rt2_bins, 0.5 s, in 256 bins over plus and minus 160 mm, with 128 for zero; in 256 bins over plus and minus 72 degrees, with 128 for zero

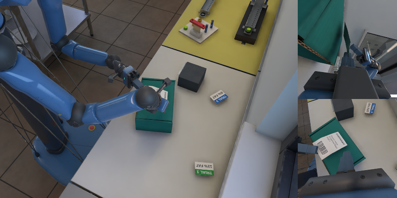R 585 -99 1003, 21 49 -85, 91 -40 0, 0. L 495 -9 976, 76 -65 -5, 7 0 100, 0. Base. Camera 613 -728 1900, -8 59 -81, 99 13 0

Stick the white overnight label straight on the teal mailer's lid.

0 129 146 121 128 128 128 254 129 126 119 128 128 128 255 128 128 128
